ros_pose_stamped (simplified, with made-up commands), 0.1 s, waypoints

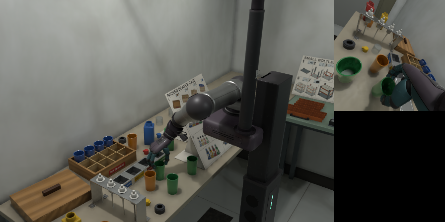R 298 279 83, 0 0 -100, 42 91 0, 49, tips 15 13 125, 24 77 125, 6 77 125, -10 40 66, -22 39 59. Base. Camera -637 1313 1026, 59 -68 -43, -76 -65 0
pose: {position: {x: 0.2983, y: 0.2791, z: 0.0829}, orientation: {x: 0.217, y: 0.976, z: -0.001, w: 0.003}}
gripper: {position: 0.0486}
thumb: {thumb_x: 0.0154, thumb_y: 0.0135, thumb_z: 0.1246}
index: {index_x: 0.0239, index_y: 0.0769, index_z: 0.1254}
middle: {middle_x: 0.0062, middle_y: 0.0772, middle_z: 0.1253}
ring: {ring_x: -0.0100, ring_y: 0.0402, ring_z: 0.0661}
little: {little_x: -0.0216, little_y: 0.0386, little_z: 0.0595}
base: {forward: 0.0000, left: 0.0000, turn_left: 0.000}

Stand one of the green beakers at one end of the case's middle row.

pose: {position: {x: 0.2984, y: 0.2792, z: 0.0829}, orientation: {x: 0.217, y: 0.976, z: -0.001, w: 0.003}}
gripper: {position: 0.0450}
thumb: {thumb_x: 0.0154, thumb_y: 0.0124, thumb_z: 0.1245}
index: {index_x: 0.0238, index_y: 0.0730, index_z: 0.1254}
middle: {middle_x: 0.0062, middle_y: 0.0730, middle_z: 0.1252}
ring: {ring_x: -0.0100, ring_y: 0.0401, ring_z: 0.0653}
little: {little_x: -0.0213, little_y: 0.0386, little_z: 0.0595}
base: {forward: -0.0002, left: 0.0000, turn_left: 0.000}
